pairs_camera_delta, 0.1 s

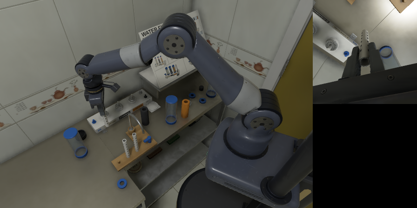R -231 28 856, 3 70 71, 16 70 -70, 17. Base. Camera 1614, -3 -71 -71

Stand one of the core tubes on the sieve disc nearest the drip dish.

position x=-21 y=-39 z=+31 rotation rx=+0.3 ry=-0.1 rz=+0.2 grip=-10
